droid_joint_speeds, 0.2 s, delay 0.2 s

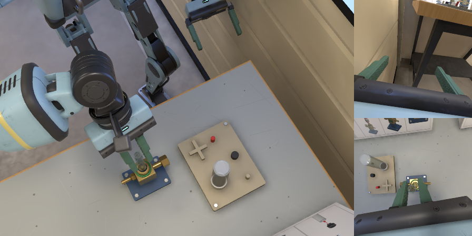R joints 100 50 -71 125 -118 94 73, 493 -212 1003, 45 -1 -89, -4 -100 -1, 23. L joints -32 4 -3 120 -50 12 -136, 256 198 738, 92 -25 -29, -27 -96 -4, 110. Torso joints 436. Camera 742 -283 1789, -32 21 -92, 61 79 -3

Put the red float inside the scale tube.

[0.03, -0.01, 0.02, 0.00, 0.04, 0.03, -0.01, 0.76, 0.00, 0.00, 0.00, 0.00, 0.00, 0.00, 0.00, 0.00, 0.000]
